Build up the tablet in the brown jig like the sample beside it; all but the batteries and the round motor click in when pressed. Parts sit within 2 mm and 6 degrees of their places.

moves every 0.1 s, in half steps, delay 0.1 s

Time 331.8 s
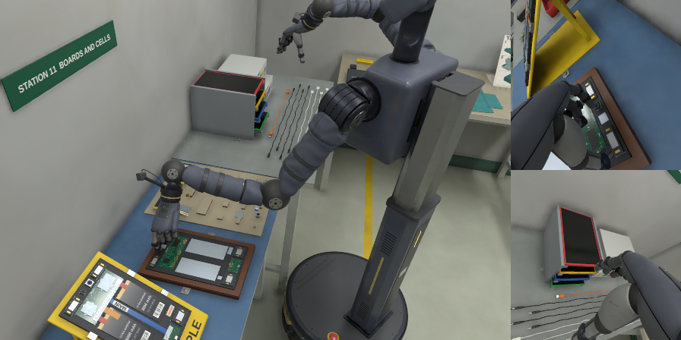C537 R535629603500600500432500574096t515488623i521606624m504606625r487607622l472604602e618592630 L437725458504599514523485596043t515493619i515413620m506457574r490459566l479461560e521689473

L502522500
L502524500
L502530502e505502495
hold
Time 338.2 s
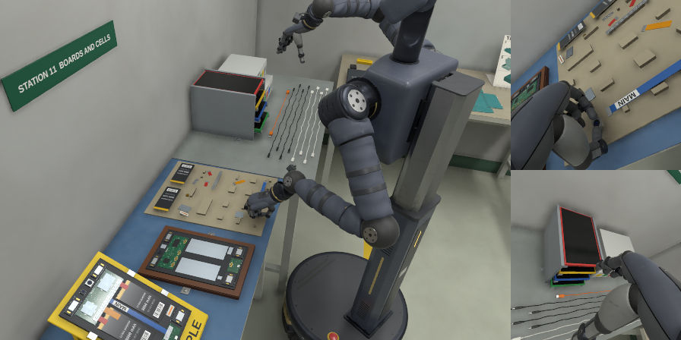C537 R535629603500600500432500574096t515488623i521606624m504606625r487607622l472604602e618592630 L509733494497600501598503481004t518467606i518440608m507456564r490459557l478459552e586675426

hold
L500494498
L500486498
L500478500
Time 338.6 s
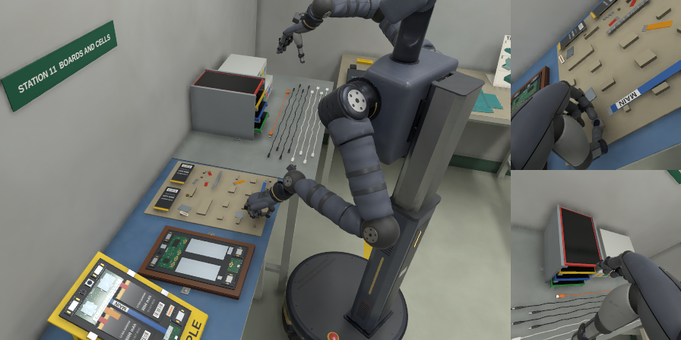C537 R535629603500600500432500574096t515488623i521606624m504606625r487607622l472604602e618592630 L509733494497600500598503481004t518467606i518441608m507455563r490458556l478459551e586675426

L496472499
L477468489
L453468476e448490471
L428480463500502500500
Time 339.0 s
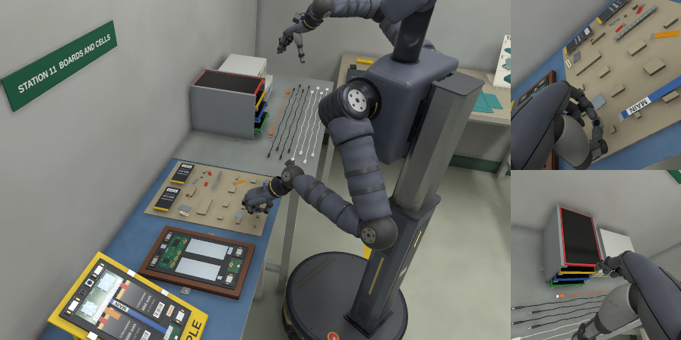C537 R535629603500600500432500574096t515488623i521606624m504606625r487607622l472604602e618592630 L506726492497600500598503481004t518467606i518441608m507455563r490458556l478459551e584674424

L411494452
L404500448500502500500
L402498448500502500500
L402498448
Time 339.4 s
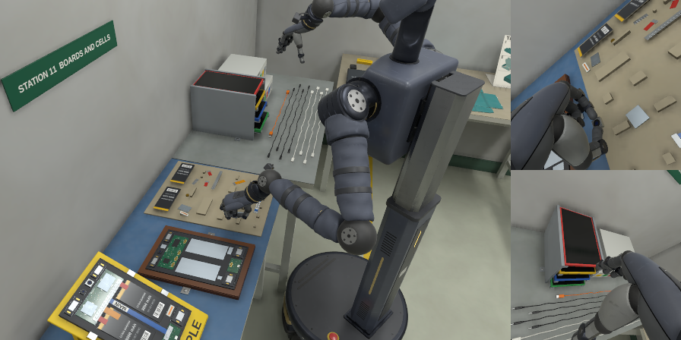C537 R534629603500600500432500573096t515488623i521606624m504606625r487607622l472604602e618592630 L487725482497600501598503480004t518467606i518441608m507455563r490458556l478459551e568671417

L404500448e427470476
L404500448500502500500e428466480
L404500448e431468485
L404500448500502502500e432468491
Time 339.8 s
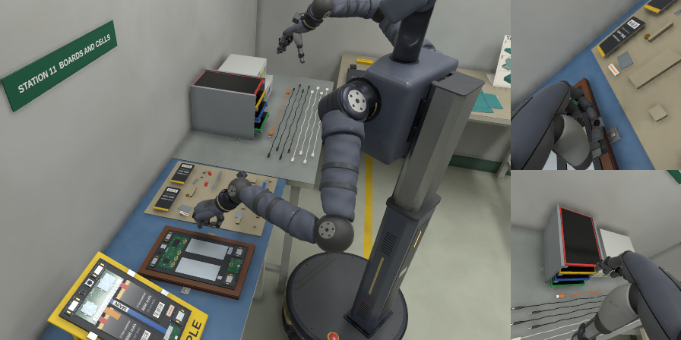C537 R534629603500600500432500574096t515488623i521606624m504606625r487607622l472604602e618592630 L466725471498600501598502478004t518467606i518441608m507455563r490458556l478459551e552665412

L404500448
L404498448
L407502451500502500500
L425516460
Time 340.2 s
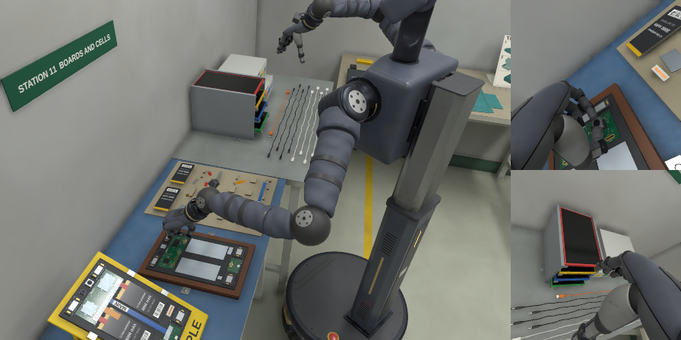C537 R535629603500600500432500574096t515488623i521606624m504606625r487607622l472604602e618592630 L445725460497600501597503478004t518467606i518441608m507455563r490458556l478459551e537657411

L446528471
L474522483
hold
hold
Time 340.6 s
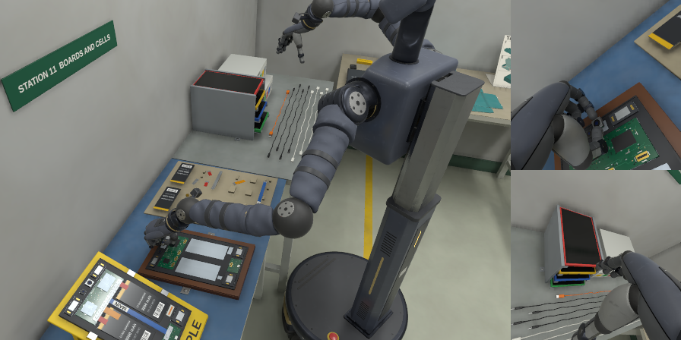C537 R534629603500600500432500574096t515488623i521606624m504606625r487607622l472604602e618592630 L435729454498600501597502477004t518467606i518441608m507455563r490458556l478459551e526654413

hold
hold
Lt499497498m500499499r500499500l500499499
L500504500
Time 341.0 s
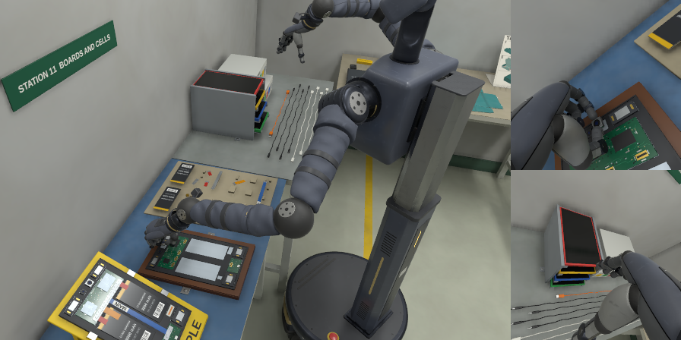C537 R535629603500600500432500574096t515488623i521606624m504606625r487607622l472604602e618592630 L435729454498600501597503477004t518467606i518441608m507455563r490458556l478459551e527654413

L500508500498500502500
L500512500
L500512500
L500508500
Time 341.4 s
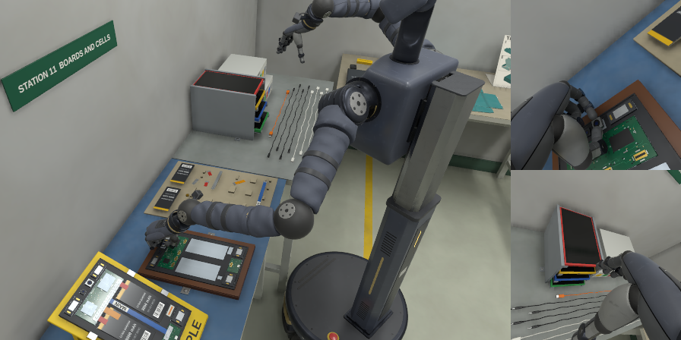C537 R535629603500600500432500574096t515488623i521606624m504606625r487607622l472604602e618592630 L435731454497600500597503477005t517467606i518440608m507454562r490457556l478458551e527656414

hold
hold
hold
hold
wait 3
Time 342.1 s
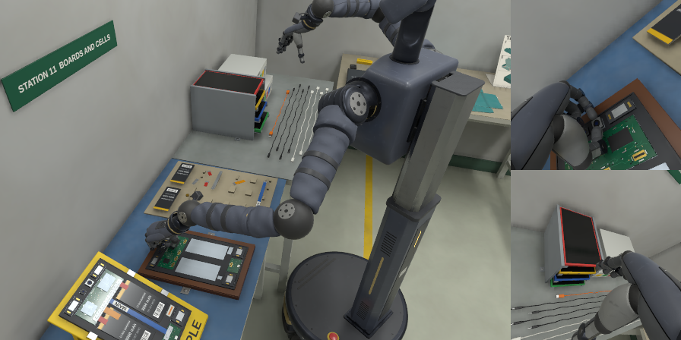C537 R535629603500600500432500574096t515488623i521606624m504606625r487607622l472604602e618592630 L435732454497600500597503477005t517467606i518440608m507454562r490457556l478458551e527656414

Lt500498499i501503498
Lt500501500i500501500
Lt500502500i500498500
Lt500503500i499497500
Lt500504500i499495500
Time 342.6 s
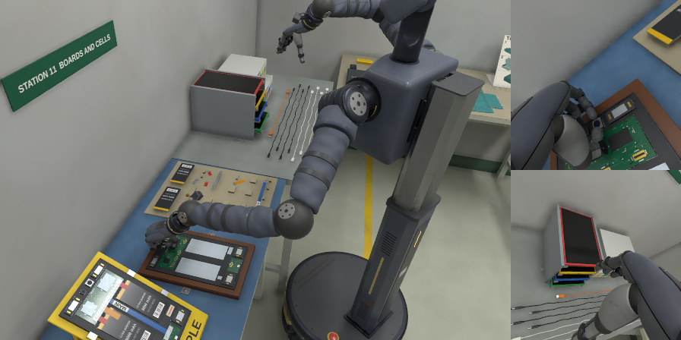C537 R535629603500600500432500574096t515488623i521606624m504606625r487607622l472604602e618592630 L435732454497600500597503477006t517469606i518440608m507454562r490457556l478458551e527656414

Lt500502500i499495500m500501505r500501502l501502503
Lt500501500i500497500m500501506r500502506l501503504
Lm500500506r500501504l500501504
Lm500500506l500501502
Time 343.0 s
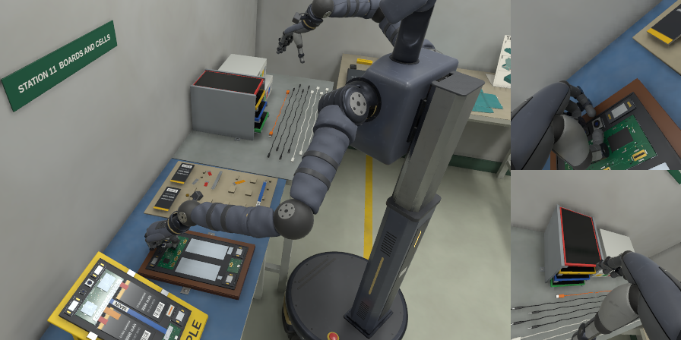C537 R535629603500600500432500574096t515488623i521606624m504606625r487607622l472604602e618592630 L435732454497600500597503477011t517471606i517434608m507456567r490459560l478460554e527656414

Lm500501505r500500502l500500502
Lm500501504
Lr500500502l501500502
Lr500500502
L502492500500500498500t499509502i499492500r500500502l501500502
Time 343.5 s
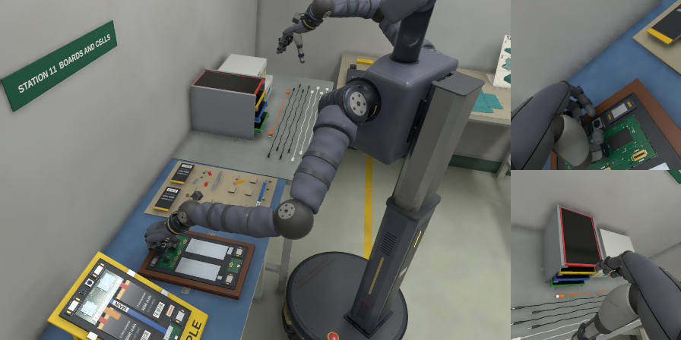C537 R535629603500600500432500574096t515488623i521606624m504606625r487607622l472604602e618592630 L435732454497600500597503477011t517471606i518434608m507456574r490459562l478460556e527656414

L502482500499500496500t498515504i498484504r500500502
L504480501499500494500t497518511i498481512l500500502
L508488498498500492500t498513510r500501501
L510490498498500492500i499494506r500501501
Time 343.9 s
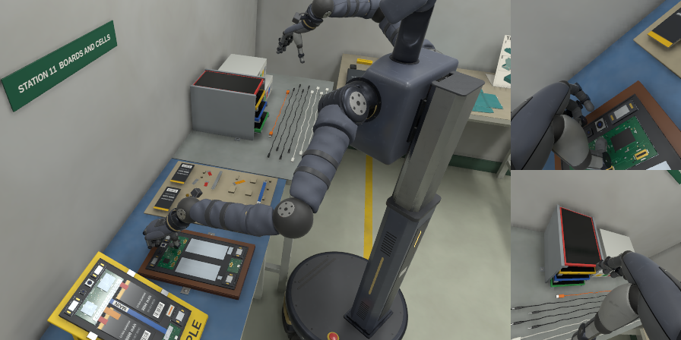C537 R535629603500600500432500574096t515488623i521606624m504606625r487607622l472604602e618592630 L435729454499600500597501477032t516485612i516419614m507456574r490459565l479461559e526654413

L512488497498500492500t500503503
L512486497499500494500t500501501
L514484497499500494500
L516486496498500492500e500478490
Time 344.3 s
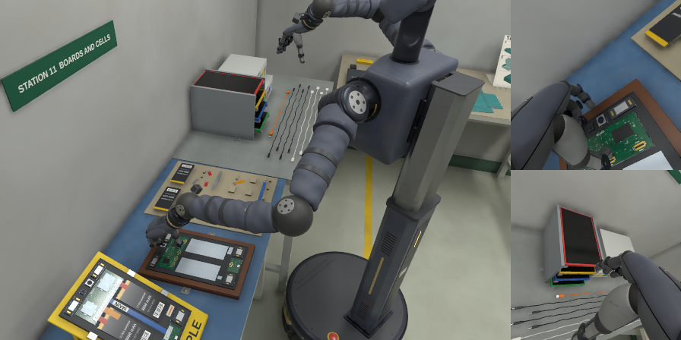C537 R534629603500600500432500574096t515488623i521606624m504606625r487607622l472604602e618592630 L438727454504600499597496477043t515493619i515413620m507456574r490460566l478461559e526651412

L516490496498500492500
L518496496498500492500
L518498496498500492500
L516498496499500494500
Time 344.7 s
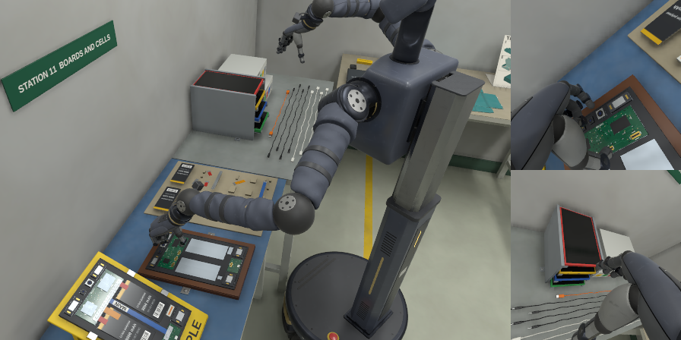C537 R535629603500600500432500574096t515488623i521606624m504606625r487607622l472604602e618592630 L441725453509600498597491477043t515493619i515413620m507456574r490460566l478461559e526648410

L514500497499500494500
L512504497501500494500
L504506499
L500512500
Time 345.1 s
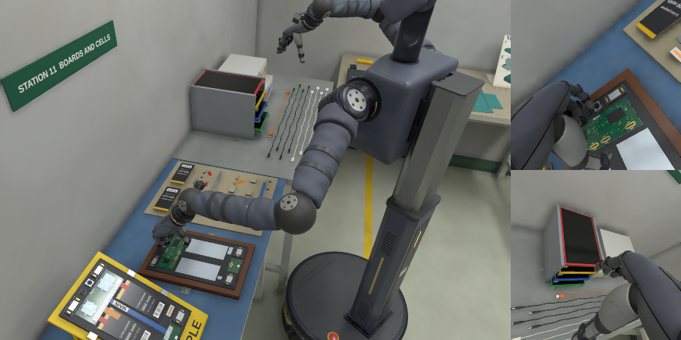C537 R535629603500600500432500574096t515488623i521606624m504606625r487607622l472604602e618592630 L445725452514599497596485477043t515493619i515413620m507456574r490460566l478461559e527647409

L500520500
L502524500
L503528497
L505530497
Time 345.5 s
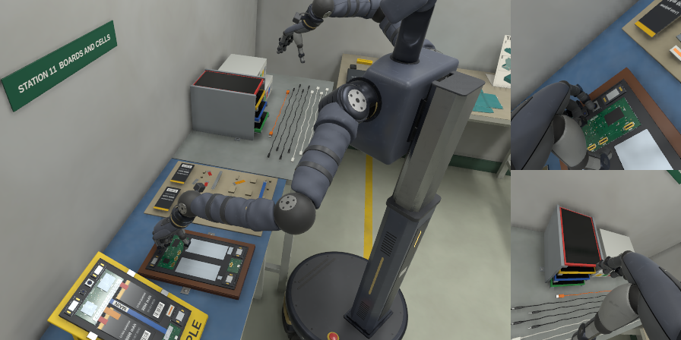C537 R535629603500600500432500574096t515488623i521606624m504606625r487607622l472604602e618592630 L444727452513599498596486477042t515493619i514415619m507456574r490460566l478461559e526648410

Li501496502
Li502495502
Li502494502
L507526496i502493503
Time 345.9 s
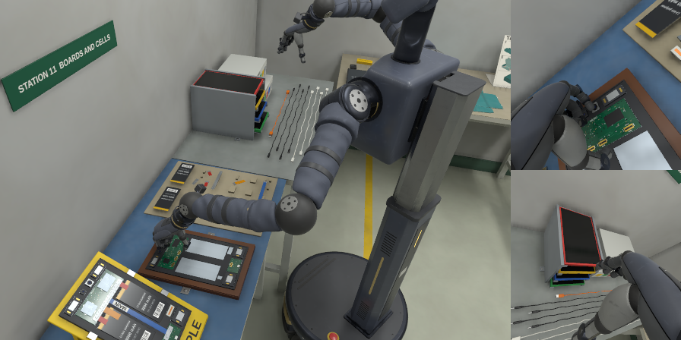C537 R535629603500600500432500573096t515488623i521606624m504606625r487607622l472604602e618592630 L444727453511599498597489477041t514493619i514417618m507456574r490460566l478461559e527649410

L507516496t501495494i502505490
L508498498t502488487i502509489
L504482499i502511490
L500466500t501491493i501509497
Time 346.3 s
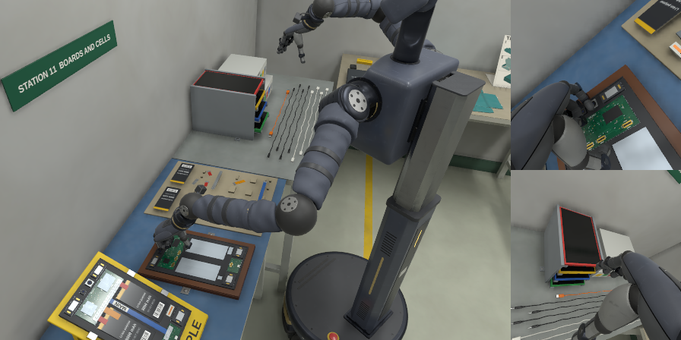C537 R535629603500600500432500574096t515488623i521606624m504606625r487607622l472604602e618592630 L445728452514599497596486477032t516487613i516422611m507456574r490460566l478461559e527649410

L503472505498508498500t501492498e504502499
L502480520495520503500t501491500i500505500e501508504
L500488535493534506500i501505500
L500496547494546508500t499504500i500502499
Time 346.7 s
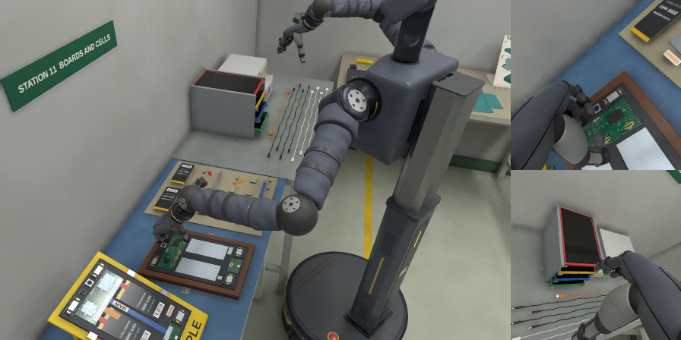C537 R535629603500600500432500574096t515488623i521606624m504606625r487607622l472604602e618592630 L445722454513599495595486471016t517475606i517431608m507456574r490460566l478461559e527648410

L500500555494554510500t500503500i500502500
L503500557492556512500t500499500i500501500
L505498556495556513500t501497500
L504500554497556513500
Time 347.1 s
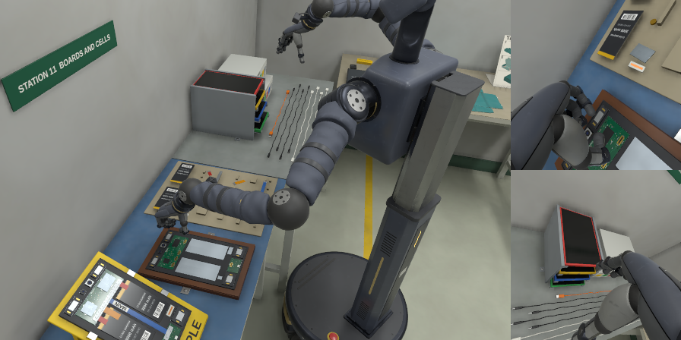C537 R534629603500600500432500574096t515488623i521606624m504606625r487607622l472604602e618592630 L445722465502599486578489438015t517475607i517434608m507456574r490460566l478461559e522644411

L502500555499556513500t500498499i500503499r500500499l501500499
L502500555499556515500t500498500i500501500r500500501l501500500
L502500553501556514500t500498499i500502499r500500499
L501500551503558514500t500499500i500499500r500500501
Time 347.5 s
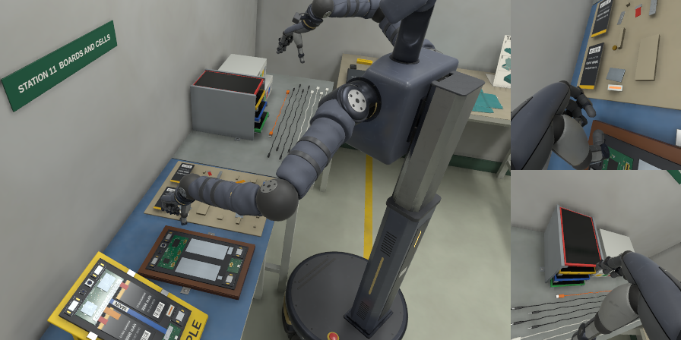C537 R534629603500600500432500574096t515488623i521606624m504606625r487607622l472604602e618592630 L445721477486598486547494412010t517472606i518436607m507456574r490460565l479461559e515640413

L501506551503558514500
L503520551505556513500i500499501
L502532545505550511500
L500538537504540509500
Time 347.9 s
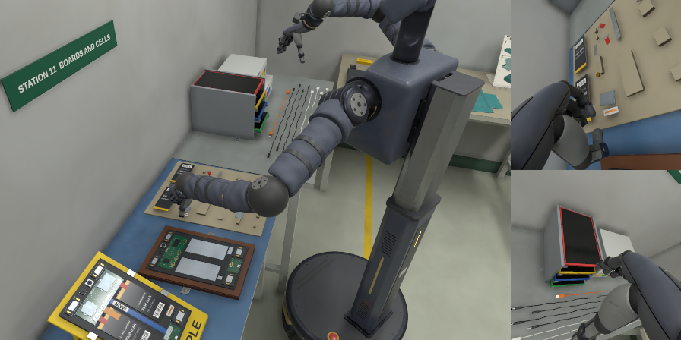C537 R535629603500600500432500574096t515488623i521606624m504606625r487607622l472604602e618592630 L445723488473596497507499400010t517471606i518435607m507456574r490460566l479461559e511644418

L501530524503526505500
L502514510503512503500
hold
hold
